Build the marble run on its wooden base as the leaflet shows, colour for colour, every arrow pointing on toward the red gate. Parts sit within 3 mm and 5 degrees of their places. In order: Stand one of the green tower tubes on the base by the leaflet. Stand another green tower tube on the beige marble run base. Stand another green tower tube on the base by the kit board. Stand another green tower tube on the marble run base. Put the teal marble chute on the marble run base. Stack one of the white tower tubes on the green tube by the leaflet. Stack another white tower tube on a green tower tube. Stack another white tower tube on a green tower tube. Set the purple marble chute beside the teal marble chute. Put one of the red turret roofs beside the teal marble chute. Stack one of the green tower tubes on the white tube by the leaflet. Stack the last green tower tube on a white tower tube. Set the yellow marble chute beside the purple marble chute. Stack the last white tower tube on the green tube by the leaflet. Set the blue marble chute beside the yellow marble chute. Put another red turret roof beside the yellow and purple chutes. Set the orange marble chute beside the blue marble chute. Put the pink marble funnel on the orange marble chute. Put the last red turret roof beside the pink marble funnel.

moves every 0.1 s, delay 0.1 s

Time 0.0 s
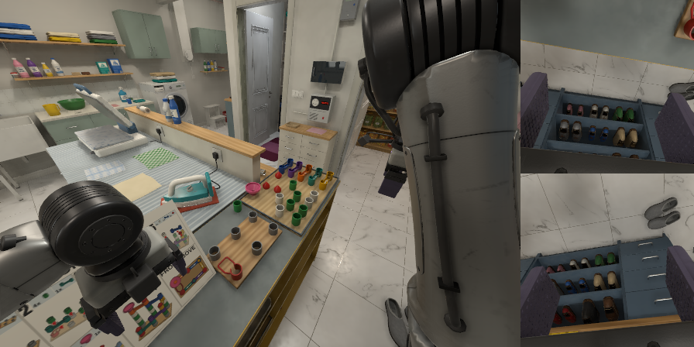C534 R592576345500600500560500580094e539497293 L455585280500600500560500580095e416550209 E447534

hold
L499500495
L498501486
L495503472
L493504458
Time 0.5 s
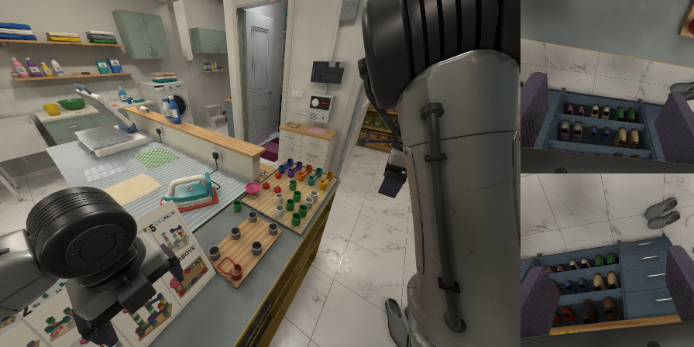C534 R592576345500600500560500580094e539496293 L454586273500600500560500580095e413550204 E447534

L492504449
L491505446
L491505445
L491505445e485503450
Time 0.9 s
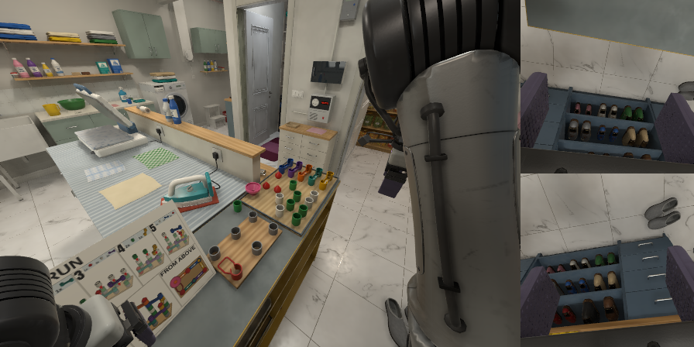C534 R592576345500600500560500580094e539496293 L451588251500600501560500580095e404552184 E447534

L491505445e488503448
L491505445e491505446
L491504445
L491504445
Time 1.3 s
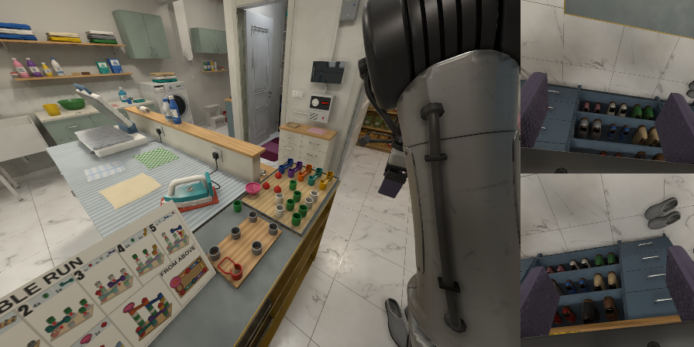C534 R592576345500600500560500580094e539496293 L447590227500600501560500580095e400554160 E447534

L492504448
L493504455
L495503466
L496502478
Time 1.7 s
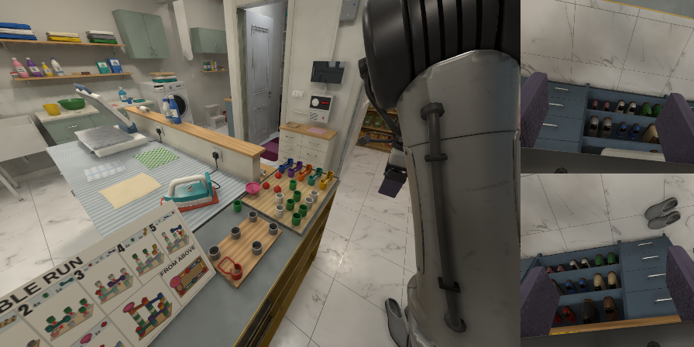C534 R592576345500600500560500580094e539496293 L444591207500600501560500580095e401559139 E447534

L498501489
hold
L500500499
hold
hold
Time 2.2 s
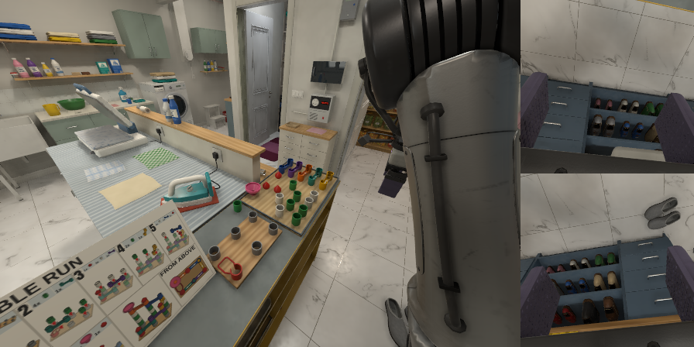C534 R592576345500600500560500580094e539496293 L444592204500600500560500580095e402560135 E447534

R500497500e500497500 L500497500e500496500
R500490500e500490500 L500490501e500489500
R500482500e500483500 L500482501e500482500
R500477500e499479499 L499477500e500478500
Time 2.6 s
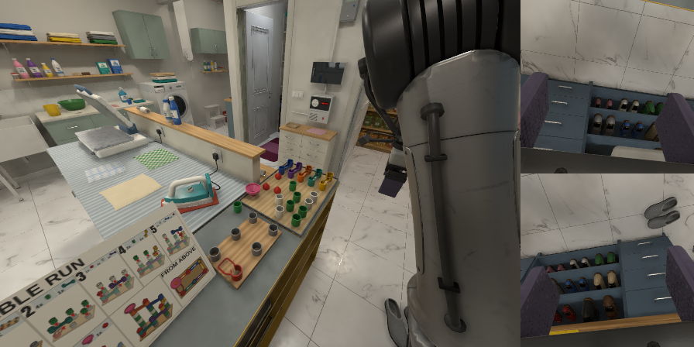C534 R592575345500600500560500580094e539496293 L444591204500600500560500580095e402559135 E447534

R500475500e499478499 L500475500e501477500
R500476500e500479499 L500476500e500477500
R500481500e500480501 L500481500e500480500
R500489500e501483503 L500489500e499486499
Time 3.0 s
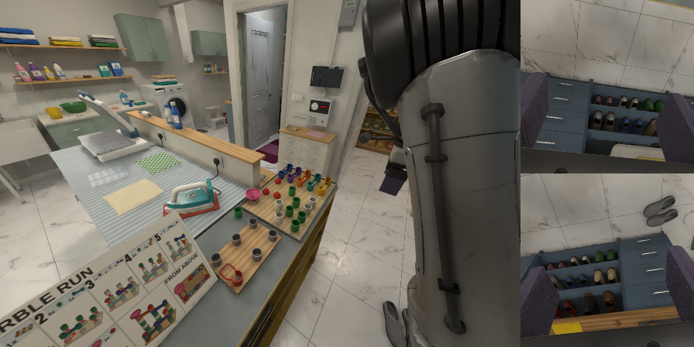C534 R592574345500600500560500580094e538496293 L443590204500600500560500580095e402559135 E447534

hold
hold
hold
hold
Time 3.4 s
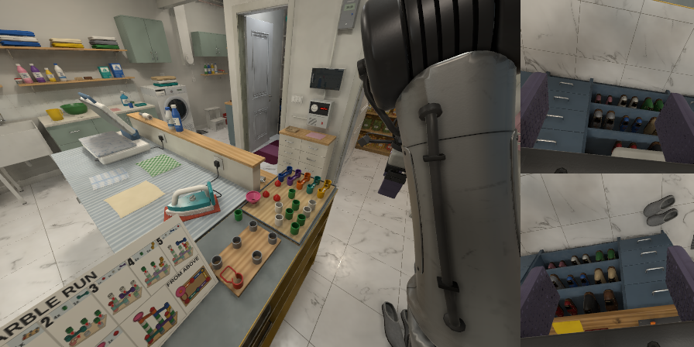C534 R592576345500600500560500580094e539497293 L443592204500600500560500580095e402559135 E447534

hold
B500498500
B500492502
B500484504
B500475506
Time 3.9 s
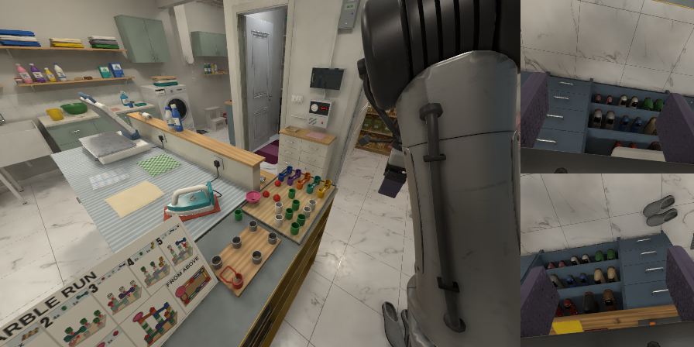C534 R592576345500600500560500580094e539497294 L443592204500600500560500580095e403559136 E447534

B500467508
B499460509
B499453511
B499447513
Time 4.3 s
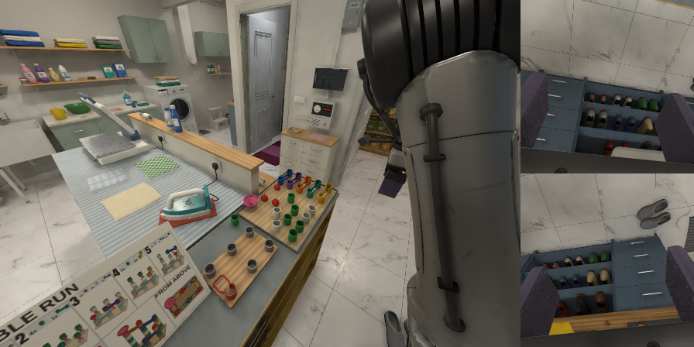C534 R592576345500600500560500580094e540497296 L443592204500600500560500580095e404559137 E447534

L500500501 B498441514
B497437514
B496434515
B496432516
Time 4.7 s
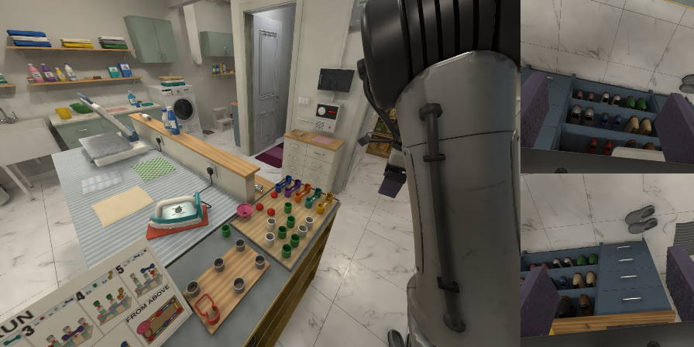C534 R592576345500600500560500580094e540497296 L443592204500600500560500580095e405559137 E447534

B495431517
B493430517
B493431516
B493433516
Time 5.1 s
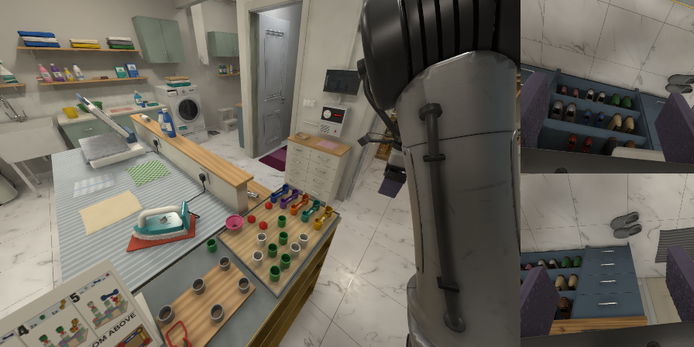C534 R592576345500600500560500580094e540497296 L443592204500600500560500580095e405559137 E447534

B491436515
B491440514
B492445513
B492451512
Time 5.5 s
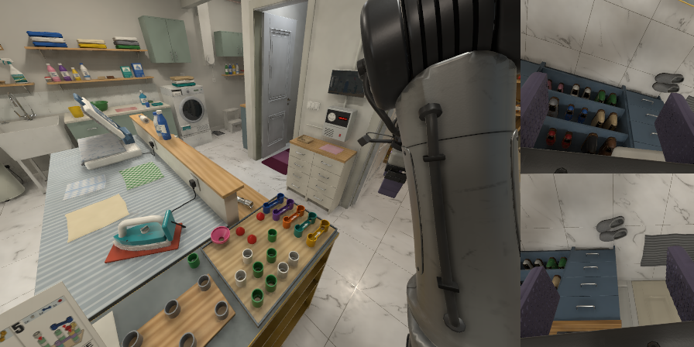C534 R592576345500600500560500580094e540497295 L444592204500600500560500580095e404559136 E447534

B493458510
B494465509
B494472507
B496480505
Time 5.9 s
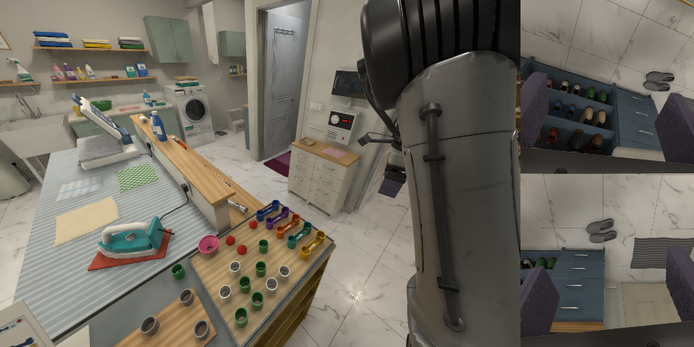C534 R592576345500600500560500580094e539497294 L443592204500600500560500580095e403559136 E447534

B498488503
hold
hold
hold
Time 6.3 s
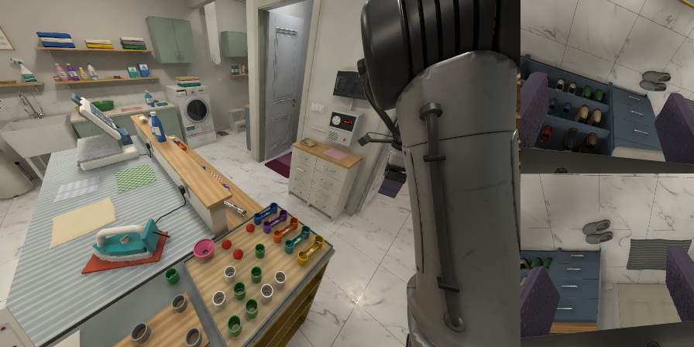C534 R592576345500600500560500580094e538497293 L443592204500600500560500580095e402559135 E447534

hold
hold
hold
hold
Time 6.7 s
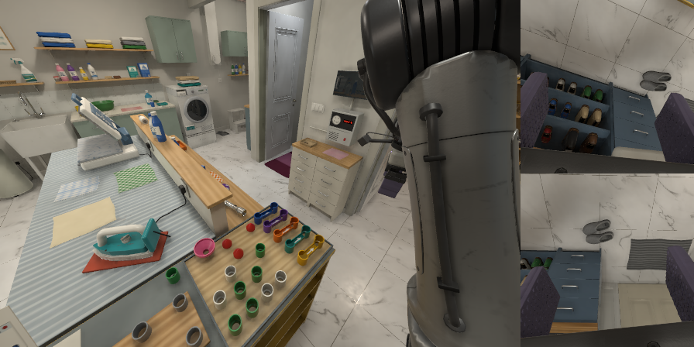C534 R592576345500600500560500580094e539497293 L443592204500600500560500580095e402559135 E447534

E504503
E524517
E556538
E587560
E606573
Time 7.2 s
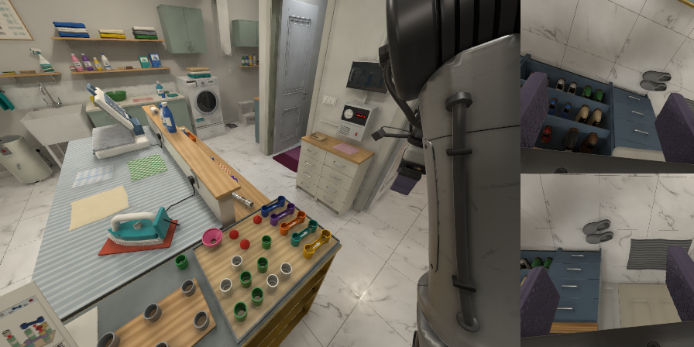C539 R608574333500600500570500571094e547494288 L441589213500600500570500571095e391557150 E455539

E606572
E585558
hold
hold
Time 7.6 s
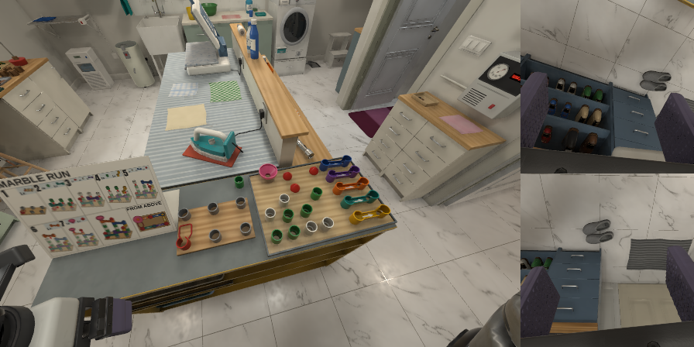C556 R642567283500600500593500536094e569487268 L442583243500600500593500536095e370550206 E479556

hold
hold
hold
hold
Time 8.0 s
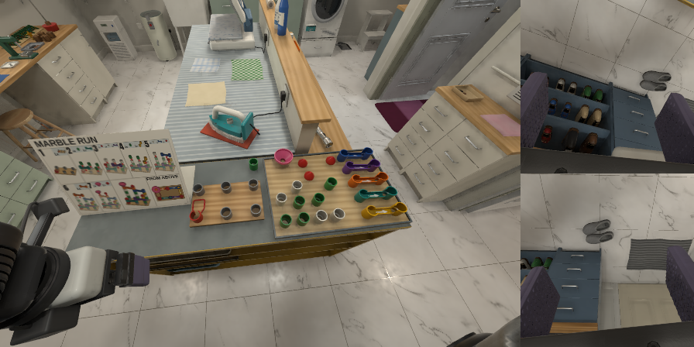C558 R645566277500600500595500532094e571487265 L442582246500600500595500531095e369550213 E482557

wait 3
R500501499499500500500
R501502497498501500500
R501502496497501500500
R502503496497501500500
R502504495496502499500
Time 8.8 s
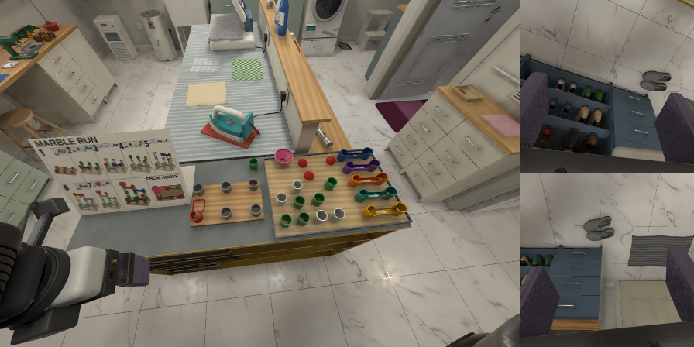C558 R645567276500600497595501531094e571488267 L442582246500600500595500531095e369550213 E482557

R502504493495502499500
R502504492494502500500
R503505490493502500500
R503505489493503499500e499512517
